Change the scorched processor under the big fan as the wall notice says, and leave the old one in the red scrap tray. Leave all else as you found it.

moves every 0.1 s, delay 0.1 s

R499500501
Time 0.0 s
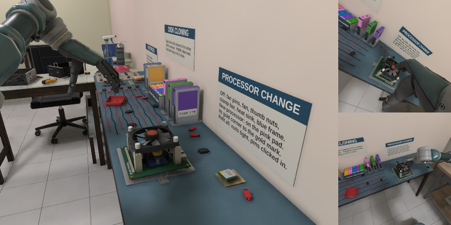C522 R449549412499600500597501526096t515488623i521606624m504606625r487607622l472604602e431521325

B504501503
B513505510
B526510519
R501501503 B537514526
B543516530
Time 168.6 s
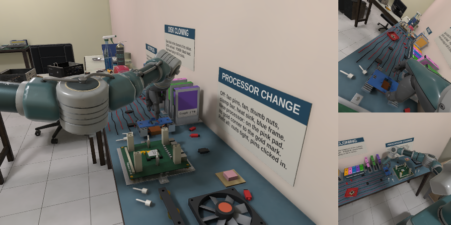C522 R486586460499600502466498594059t515510624i523583626m506584625r490540566l479539559e458542366

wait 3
R499499500
R499498500
hold
R499499501
hold
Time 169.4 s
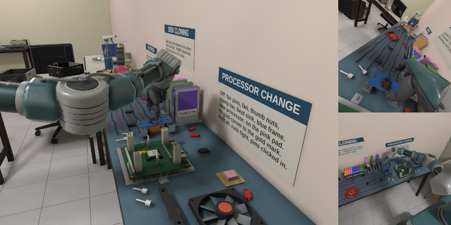C522 R486585460499600502467498594059t515510624i523583626m506584625r490540566l479539559e458542366

hold
R498504500
R498508500500499500500
R499513500
R499515500
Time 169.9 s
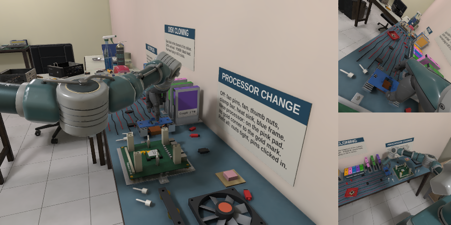C522 R486587460499600502466497594059t515510624i523583626m506584625r490540566l479539559e457543366

R499515500
R499511500
hold
hold
hold
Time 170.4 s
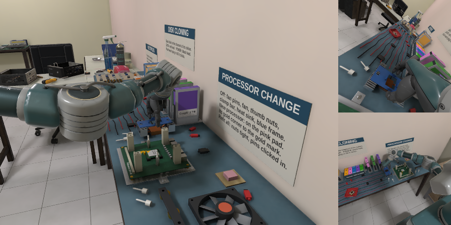C522 R486593460499600502466497594059t515510624i523583626m506584625r490540566l479539559e457546367

Rt500505500i500495500m500495500
Rt500510500m500490500
Rt500505500i500495500m500495500
Rt500504500i500495500m500495500
Rt500501500i500499500m500499500
Rt500507499i500498499m500497499r500500499l500500499
Rt500512498i500496499m500495499r500500497l501500497
Rt501513498i500495500m500494499
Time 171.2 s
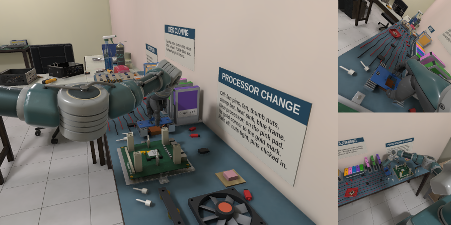C522 R486593460499600502466497594048t515515625i523578625m506577625r490540566l479539559e457546367

R498497501t501513498i500493500m500492499r500500497l501501497
R498493501r500500497l501500497
R499484500i499493499m500492498l500500498
R499474500r500500497l500500498
R499465500
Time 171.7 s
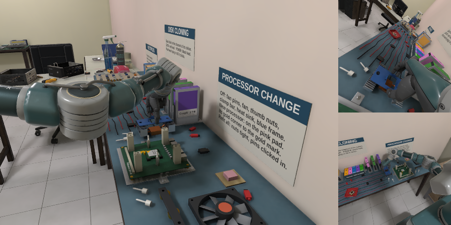C522 R486590460499600502466497594046t515517624i524577626m506577626r491540561l479539555e457545367

R498460501t501514498r500501497l500501498e503478503
R498457500
R498457499500501500500
R498465496500504500500r499501499l500501499
R499477490500509500500
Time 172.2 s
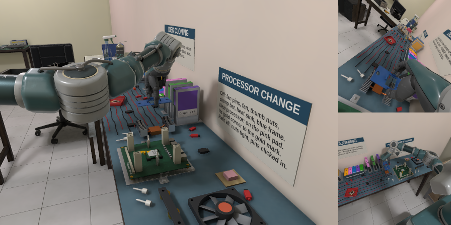C522 R486570460499600503466497594045t515516624i524577626m506576625r491541557l479540552e458535367

R500492483500517500500
R500503476500524500500r500501499l500501499
R499509471500528500500e495498453
R498511469500530500500
R498511469500531500500
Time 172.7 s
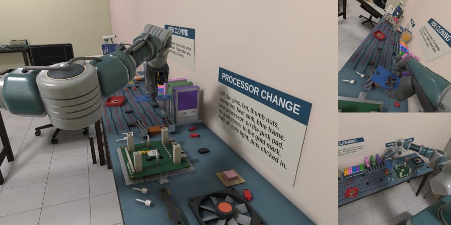C522 R487567450500600502498498600045t515516624i524577626m506576625r490542556l478542551e458532351

R499512469500532500500
R499512469500532501500
R499512469500532501500
R499512469500532500500
R499512469500532500500e491499480
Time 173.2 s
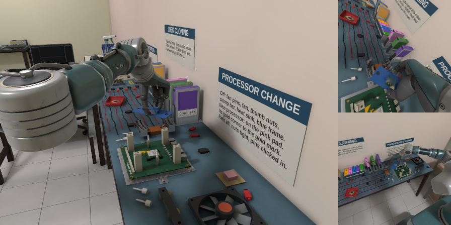C522 R487573433501600502551498586045t515516624i524577626m506576625r490542556l478542551e453531332

R499512469499532501500
R500511469499532500500
R499513472500529500500
R499517477500523500500
R499518485500516500500
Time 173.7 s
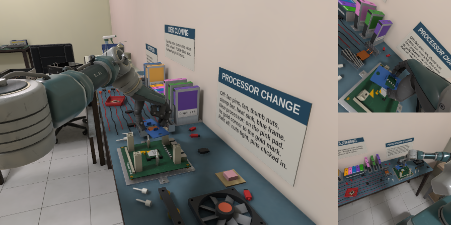C522 R488580417502600501589498546045t515516624i524577626m506576625r490542556l478542551e449532323

R499516494
R499511499
R499505501
hold
hold
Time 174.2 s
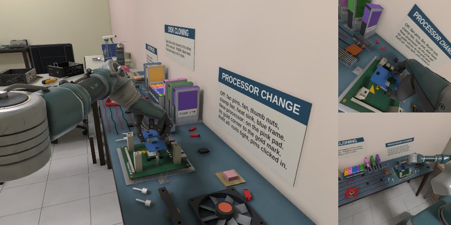C522 R488586413502600501594498533045t515516624i524577626m506576625r490542556l478542551e448535322

R499502501499501500500
R499506500
R499512500
R499515500e500502501
R498516501e500504501
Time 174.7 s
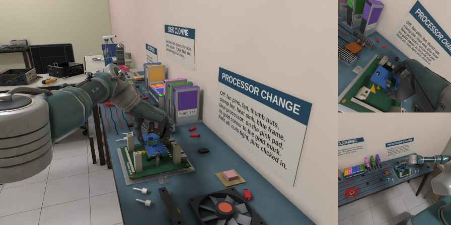C522 R488590413502600500595498532045t515516624i524577626m506576625r490542556l478542551e449536323

R498515501
R498513500
R499509500
R499507501
R499506501
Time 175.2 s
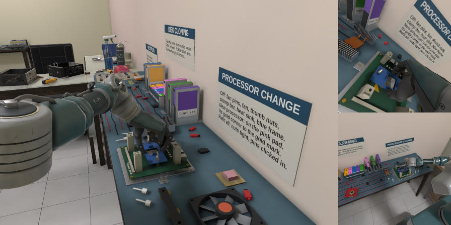C522 R488597413502600500595498532045t515516624i524577626m506576625r490542556l478542551e448539323

hold
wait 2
Rt501507499i499497499m500497499
Rt500501500i500499500m500499500
Rt500499500i500501500m500501500
Rt500499500i500502500m500502500
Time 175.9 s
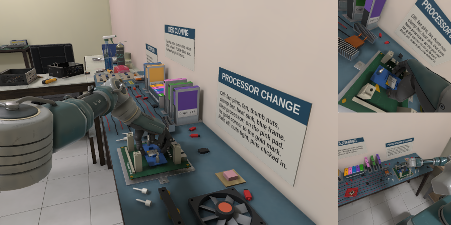C522 R488598413502600500595498532047t515515624i524578625m506577625r490542556l478542551e448539323

Rt500498500i500502500m500502500
Rt500497500i500503500m500503500
Rt500495500i500505500m500505500r500500503l500499503
Rr500499504
Rt500498500r500498507l501498506
Rl500499503
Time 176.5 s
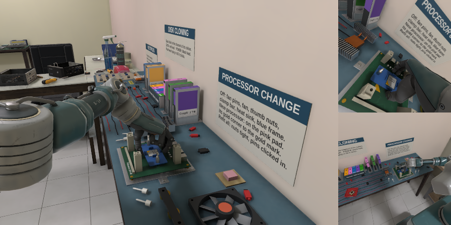C522 R488598413502600500595498532059t515510624i524584625m506583625r490541559l478541554e448539323

R499497501r500499504l500500503
R499492501r500500502l500500502
R499482501r500500502
R499472500r500500502
R498466503500498500500l501500501
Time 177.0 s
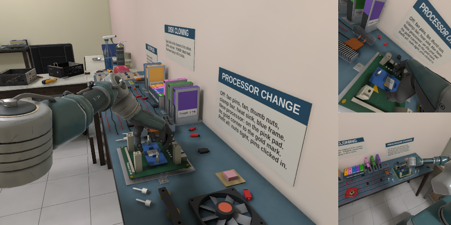C522 R488593413502600500595498532059t515509624i524584625m506584625r490540565l478540558e449538323

R498466507500494500500e501483499
R499473515500487500500l500499501
R499484524500478500500l500499501
R499493531500472500500
R498498533500470500500
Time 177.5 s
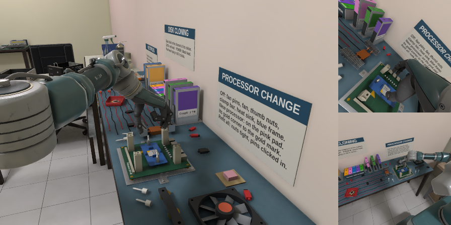C522 R488581420502600500585498553059t515509624i524584625m506584625r490540566l479539560e450532324

R498499532500470500500
R498499532500470500500
R499499532501470500500
R499500533501469500500
R498501532501469499500
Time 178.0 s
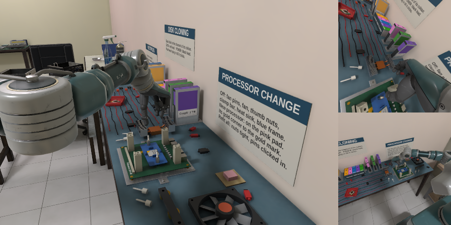C522 R487580437500600501546498589059t515509624i524584625m506584625r490540566l479539560e454533334

R498502532500470499500
R498505531500470499500
R498509530500469500500e506511540
R498513526500471500500
R499513523501474500500
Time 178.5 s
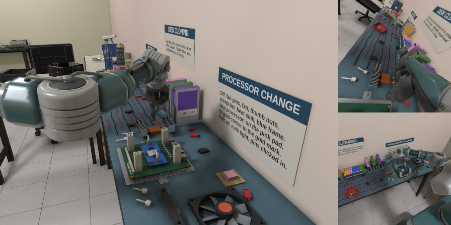C522 R487583453499600502493498600059t515509624i524584625m506584625r490540566l479539560e457538351

R498512518501479500500
R498508512500486499500
R498504506500492499500
hold
hold
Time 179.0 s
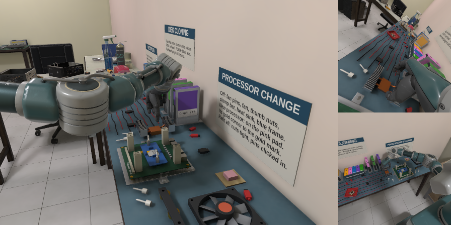C522 R486588460499600503466497594059t515509624i524584625m506584625r490540566l479539560e458542366

hold
R499504501t500501500m500499500
R499510501t500505500i500498500m500498500r500500499l500500499
R499518500t500502500r500501500l501500500
R500523500t500502500
R499524500t500507500i500496500m500496500r500500499l500500499
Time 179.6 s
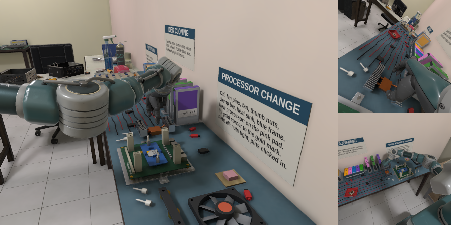C522 R486592460499600503466497594055t515512624i524583625m506582625r490540566l479539559e457544366

R499521501t500501500i500499500m500499500r500499500l499500500
R499516500t500505500i500497500m500497500r500500499l500500499e499505503
R499511500t500498500i500499500m501500500r500500501l500500501
R499505500
R498502501
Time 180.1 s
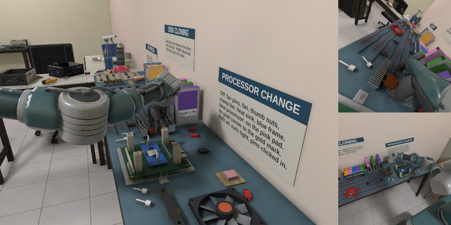C522 R487602459499600503466497594048t515516624i524579625m506579625r490540566l479539559e456548367

hold
Rm499500500
Rt500503500i500497500m499497500
Rt500505500i500495500m500492500
Ri500495500m500495500
Rt500504500i500495500m500495500
